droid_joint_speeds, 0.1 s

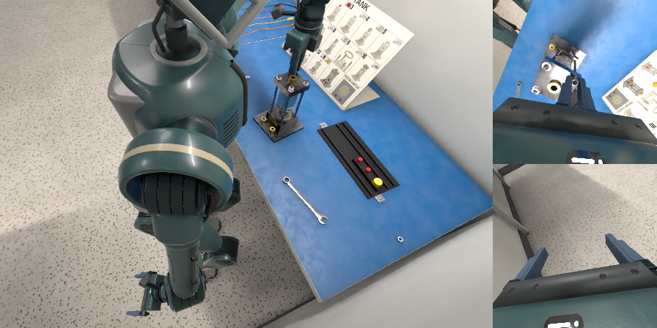R joints 1 24 -114 36 -79 43 -166, -183 -311 478, -82 -1 -57, -1 100 0, 110. L joints 111 64 -85 133 -67 101 -147, 305 227 1094, 0 -1 -100, 62 79 -1, 12. Torso joints 406. Base. Camera 134 -428 1568, 6 55 -84, 100 2 9

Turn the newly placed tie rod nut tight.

[0.00, 0.00, 0.00, 0.01, 0.00, 0.00, 0.01, 0.00, 0.04, 0.01, -0.04, 0.01, 0.00, -0.02, 1.00, 0.75, 0.000, 0.000, 0.000, 0.00]
